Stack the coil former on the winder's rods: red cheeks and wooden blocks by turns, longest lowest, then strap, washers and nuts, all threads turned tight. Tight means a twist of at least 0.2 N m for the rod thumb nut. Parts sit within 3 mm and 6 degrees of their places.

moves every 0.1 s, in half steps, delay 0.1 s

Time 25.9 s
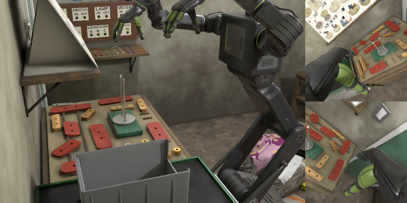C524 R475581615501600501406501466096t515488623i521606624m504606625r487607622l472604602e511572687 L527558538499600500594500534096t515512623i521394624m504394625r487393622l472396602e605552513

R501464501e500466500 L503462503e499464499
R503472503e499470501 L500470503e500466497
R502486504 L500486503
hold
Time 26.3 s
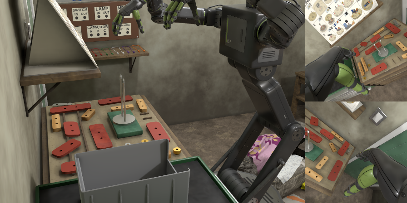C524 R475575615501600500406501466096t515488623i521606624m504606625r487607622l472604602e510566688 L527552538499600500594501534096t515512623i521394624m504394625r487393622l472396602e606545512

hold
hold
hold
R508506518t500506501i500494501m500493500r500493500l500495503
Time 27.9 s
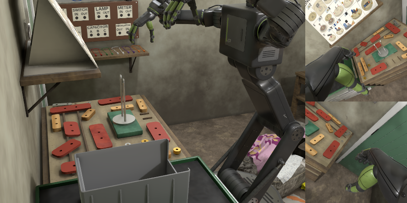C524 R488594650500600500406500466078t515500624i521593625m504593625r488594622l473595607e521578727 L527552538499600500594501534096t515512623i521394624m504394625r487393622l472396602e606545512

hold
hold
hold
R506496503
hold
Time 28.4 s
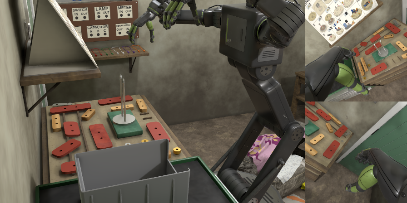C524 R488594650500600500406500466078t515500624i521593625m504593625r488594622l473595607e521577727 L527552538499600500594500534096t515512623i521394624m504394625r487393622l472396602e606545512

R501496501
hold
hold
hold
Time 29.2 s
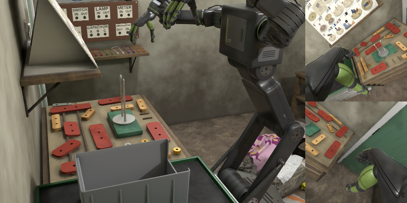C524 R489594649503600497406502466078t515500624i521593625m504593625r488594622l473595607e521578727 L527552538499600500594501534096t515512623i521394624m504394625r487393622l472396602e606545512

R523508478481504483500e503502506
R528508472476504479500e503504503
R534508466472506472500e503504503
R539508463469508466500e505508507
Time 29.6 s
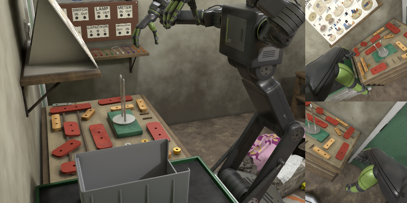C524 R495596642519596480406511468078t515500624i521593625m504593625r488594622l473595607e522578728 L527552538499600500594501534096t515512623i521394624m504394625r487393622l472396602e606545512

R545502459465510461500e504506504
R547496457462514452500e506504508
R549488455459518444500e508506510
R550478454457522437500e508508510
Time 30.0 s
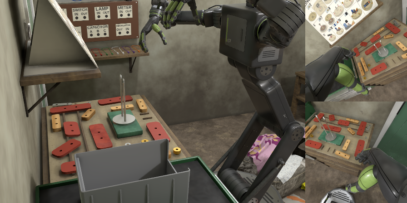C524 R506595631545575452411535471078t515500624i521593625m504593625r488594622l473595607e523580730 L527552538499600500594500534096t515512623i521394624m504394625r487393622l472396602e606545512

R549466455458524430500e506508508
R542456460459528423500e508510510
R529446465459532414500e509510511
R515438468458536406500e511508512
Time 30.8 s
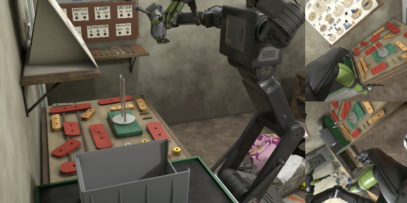C524 R509567615527461412495591458078t515500624i521593625m504593625r488594622l473595607e528583735 L527552538499600500594500534096t515512623i521394624m504394625r487393622l472396602e606546512

R437446505463536380500e509506511
R434458508461534382500e504502504
R433474512463534386500
R429500519466534386500
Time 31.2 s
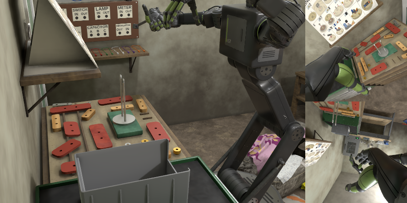C524 R492558617459444428547554430078t515500624i521593625m504593625r488594622l473595607e529583737 L527552538499600500594500534096t515512623i521394624m504394625r487393622l472396602e606546512

R429526525469536385500
R435554530471536383500
R445578534476538384500
R461596537479540386500
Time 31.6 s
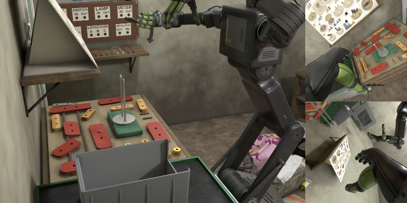C524 R475571625411492455545492411078t515500624i521593625m504593625r488594622l473595607e530583739 L527552538499600500594501534096t515512623i521394624m504394625r487393622l472396602e606546512

R479598538480542391500
R497578533481540399500
R512542522478538410500
R525512514478536420500
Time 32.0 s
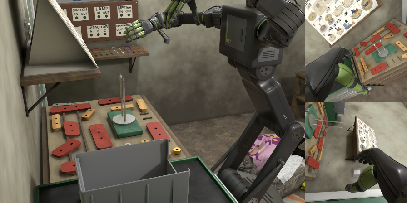C524 R473590632419554478498459409078t515500624i521593625m504593625r488594622l473595607e530582738 L527552538499600500594500534096t515512623i521394624m504394625r487393622l472396602e606546512

R537502509481534426500e482498478
R546502509485532433500e482494478
R553504510491530438500e482490481
R559502513496528442500
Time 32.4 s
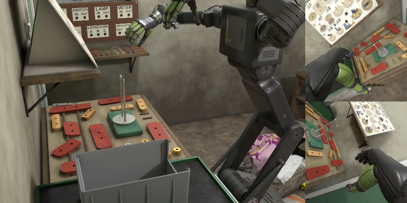C524 R484592634452586485455461419078t515500624i521593625m504593625r488594622l473595607e526581734 L527552538499600500594500534096t515512623i521394624m504394625r487393622l472396602e606546512

R560500517499526448500
R547500523501526455500
R524500527504530463500e488496484
R502500531506534470500e486500477
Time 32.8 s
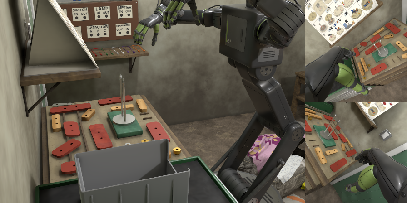C524 R494593639481598492429481432078t515500624i521593625m504593625r488594622l473595607e524578731 L527552538499600500594501534096t515512623i521394624m504394625r487393622l472396602e606545513

R485500532504536477500e489500482
R479500532505536483500e491502486
R478498531504532487500e492502485
R482498526504528490500e494502492
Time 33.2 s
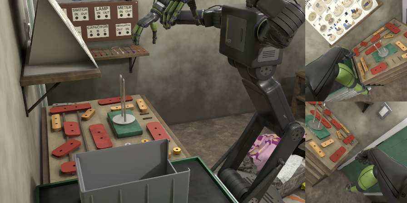C524 R490594646495600498412495452078t515500624i521593625m504593625r488594622l473595607e522579728 L527552538499600500594500534096t515512623i521394624m504394625r487393622l472396602e606545512

R486498522502524491500e494502489
R491500516503518494500
R495498512501512496500
hold
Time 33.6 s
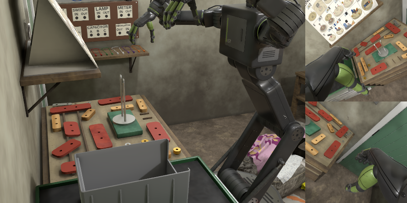C524 R488594649500600500406500465078t515500624i521593625m504593625r488594622l473595607e521579726 L527552538499600500594500534096t515512623i521394624m504394625r487393622l472396602e606545512

hold
R501498501 L509514508500506500500t500498501i500502501m500502500r500502500l500502501
L515532513500514500500t500489501i500512501m500512500r500512500l500509505
L522550517500522500500t500489501r500512500l500508504
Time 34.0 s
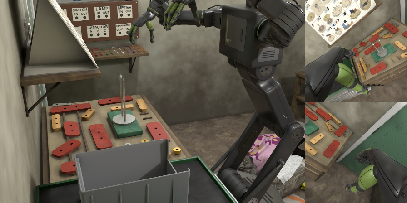C524 R488594650500600500406500466078t515500624i521593625m504593625r488594622l473595607e521579726 L528556540500600500596500530095t515508624i521399625m504397625r488397622l472399604e607548511

L527562521500528500500t500487500i500512500m500512500r500512500l501507503
L530574527500532500500t500488500i500511500m500512500r500512500l501510503
L531578531500534500500t500494500i500503500m500502500r500507500l500504502
L533580532500536500500t501477499i500512500m500507500r500506500l499504501
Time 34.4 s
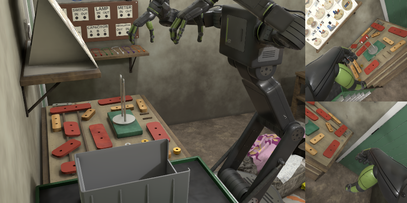C524 R488594650500600500406500466078t515500624i521593625m504593625r488594622l473595607e521579726 L533569544500600500599501510067t515494624i521413626m504412625r488412622l473412609e613555508

L533580532501536499500t500494500i500502500m500502500l499500499
L531576528501532499500t501477497i500512499m500509499e543530491
L527568524500528500500t499509500i500497500m500502500
L522552520501524501500i500497500
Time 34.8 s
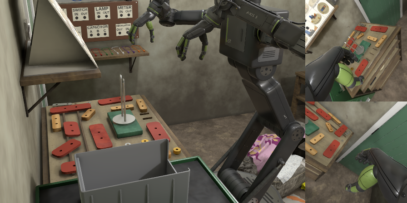C524 R488594650500600500406500466078t515500624i521593625m504593625r488594622l473595607e521579726 L540586550500600499599500485043t516477624i521421625m504417625r488415622l473417611e622563505

L518538516501518501500
L510520509500510500500m500499500
hold
hold
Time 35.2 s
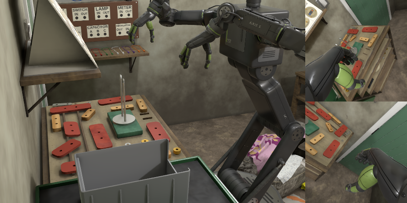C524 R488594650500600500406500466078t515500624i521593625m504593625r488594622l473595607e521579726 L542594553500600500597500474059t515491624i521416626m504416625r488415622l473417611e626566505

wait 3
L503496503
hold
L503496503
hold
hold
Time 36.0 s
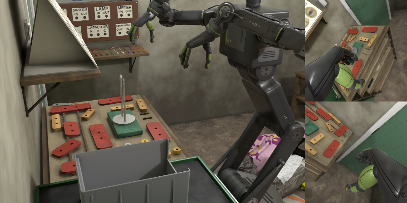C524 R488594650500600500406500466078t515500624i521593625m504593625r488594622l473595607e521579726 L542593553500600500597500474059t515491624i521416626m504416625r488415622l473417611e626566505

hold
B504505494
B512513485
B522523474
B530531465
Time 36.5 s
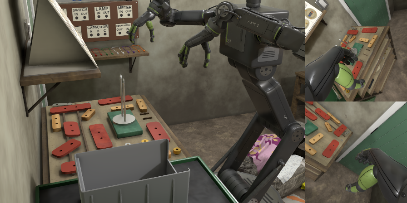C524 R487593651500600499405500468078t515500624i521593625m504593625r488594622l473595607e522579724 L539592553499600499596500471060t515491624i521416626m504416625r488415622l473417611e618566498

B536537457
B541542451
B544545448
B545546446
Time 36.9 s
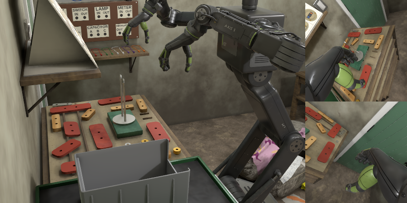C524 R479593645500600500402500481078t515500624i521593625m504593625r488594622l473595607e524579714 L517593541500600500591500459060t515491624i521416626m504416625r488415622l473417611e587566477

B544544448
B541541451
B536536457
B529530464
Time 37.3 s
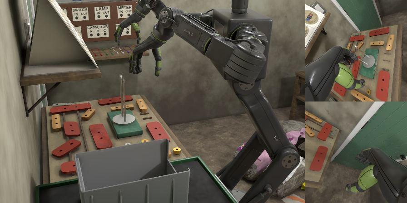C524 R470594643500600500400500495078t515500624i521593625m504593625r488594622l473595607e525579707 L494593534500600500585500447060t515491624i521416626m504416625r488415622l473417611e560566464

B521522475
B513514485
hold
hold
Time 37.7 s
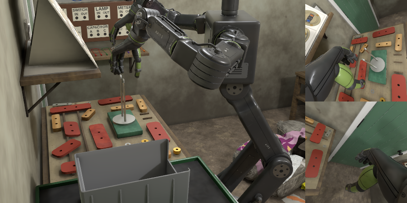C524 R465594642500600500400500503078t515500624i521593625m504593625r488594622l473595607e526579702 L480593532500600500580500440060t515491624i521416626m504416625r488415622l473417611e540566457

hold
hold
hold
hold
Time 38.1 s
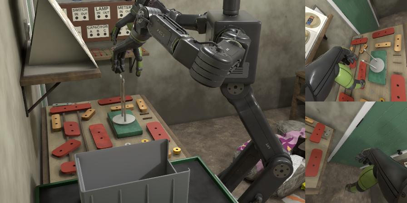C524 R466593643500600500400500503078t515500624i521593625m504593625r488594622l473595607e525579701 L481593533499600500580500440060t515491624i521416626m504416625r488415622l473417611e540566457

hold
hold
hold
hold
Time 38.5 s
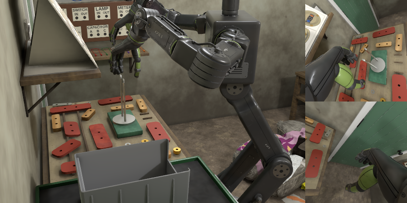C524 R465594642500600500400500503078t515500624i521593625m504593625r488594622l473595607e525579701 L480593532500600500580500440060t515491624i521416626m504416625r488415622l473417611e540566457

L504510493500506500500
L503526481500516500500
L506540470500524500500
L508550467500528500500
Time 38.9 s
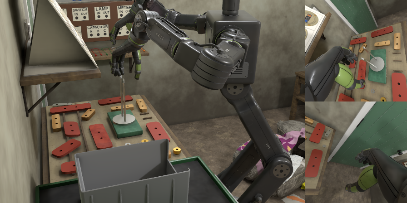C524 R466594643500600500400500503078t515500624i521593625m504593625r488594622l473595607e525579701 L481597530500600500575500434060t515491624i521416626m504416625r488415622l473417611e544569455

L507558468500532500500
L503562473500536500500
L499564477500538500500
L498566485500538500500
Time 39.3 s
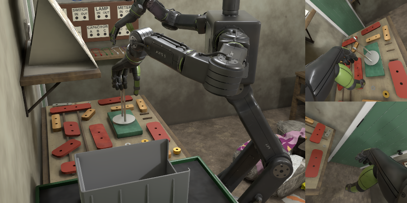C524 R466593642500600500400500503078t515500624i521593625m504593625r488594622l473595607e525579701 L481610523500600500557500417060t515491624i521416626m504416625r488415622l473417611e549572453

L495562488501538501500
L492560490501538501500
L490556493499538501500
L488552495499538501500
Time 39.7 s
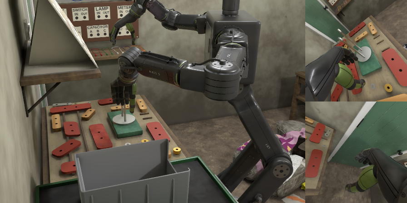C524 R466594642500600500400500503078t515500624i521593625m504593625r488594622l473595607e525579701 L479624521500600501531501405060t515491624i521416626m504416625r488415622l473417611e545576455

L487546496500538500500
L486542498500536500500e456512519
L483536498500538500500
L480530498499538501500
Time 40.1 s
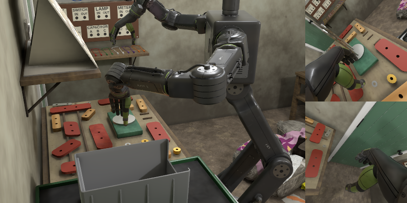C524 R466594642500600500400500503078t515500624i521593625m504593625r488594622l473595607e525579701 L476634520500600500504500400060t515491624i521416626m504416625r488415622l473417611e536579458

L479524500499538501500
L477520501500536500500
L477516501500536500500
L476514500499538501500
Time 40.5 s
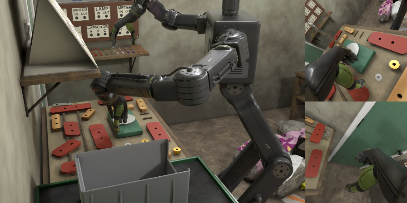C524 R466594642500600500400500503078t515500624i521593625m504593625r488594622l473595607e525579701 L471640520500600500476500403060t515491624i521416626m504416625r488415622l473417611e526582465

L475510501499538501500
L475506501500536500500
L473502503500536500500e451498545
L475500504500538500500
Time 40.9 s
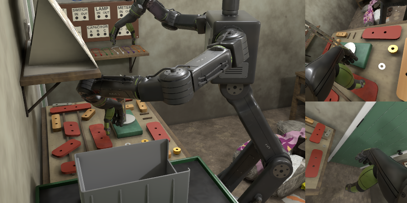C524 R466594643500600500400500503078t515500624i521593625m504593625r488594622l473595607e525579701 L465642520500600500450500413060t515491624i521416626m504416625r488415622l473417611e516584473

L473498506499538501500
L473496506499536501500
L473492506499536501500
L473492506500538500500
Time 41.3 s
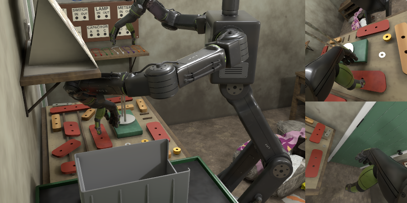C524 R466594643500600500400500503078t515500624i521593625m504593625r488594622l473595607e525579701 L458642521500600500428500431060t515491624i521416626m504416625r488415622l473417611e506584484

L473494506500538500500
L475492507500536500500
L479494505499532501500
L483498504497526500500
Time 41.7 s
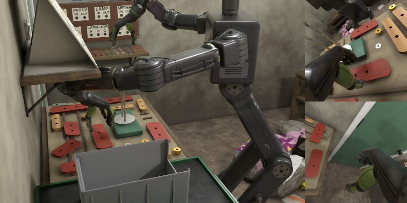C524 R466594643500600500400500503078t515500624i521593625m504593625r488594622l473595607e525579701 L452641522500600501412500453060t515491624i521416626m504416625r488415622l473417611e499583497

L490506502497518500500
L494512503500512500500
hold
L503502500
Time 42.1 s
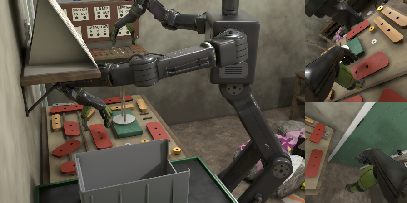C524 R466594643500600500400500503078t515500624i521593625m504593625r488594622l473595607e525579701 L450643523500600500407500464060t515491624i521416626m504416625r488415622l473417611e496584504

hold
hold
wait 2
Li500499500m500501500
Lt500505501i498493501m500510497r500507499l499497499
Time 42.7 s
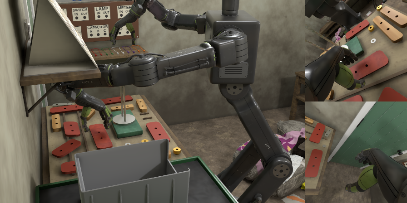C524 R466594643500600500400500503078t515500624i521593625m504593625r488594622l473595607e525579701 L450643523500600500407500464060t515491624i521416626m504416625r488415622l473417611e496584504

Lt500513500i496486500m501530481r500527489l502514499
Lt500518499i495482498m501536462r502543465l506540483
Lt501516498i496486497m502528458r503535450l506544461
Lm501511473r502516458l502527454
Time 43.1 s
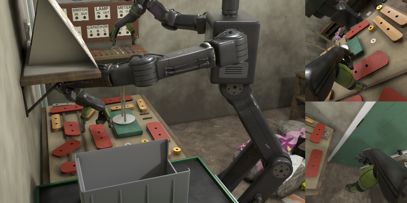C524 R466594643500600500400500503078t515500624i521593625m504593625r488594622l473595607e525579701 L450643523500600500407500464068t515508624i516397624m505454589r489458588l478456594e496584504

Lm501503489l501505467
Lt500501500i500499500m500501494l501499487
Lm500500495r500500498l500498495
hold
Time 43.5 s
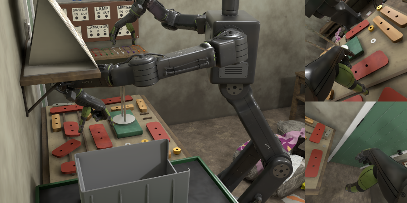C524 R466594643500600500400500503078t515500624i521593625m504593625r488594622l473595607e525579701 L450643523500600500407500464072t515512623i515394623m506457576r490460566l479462562e496584504

Ll500500499
Lt500489502i500512502l501500499
L503498500
Lt500487501i500514500
Lt500491497i500511491
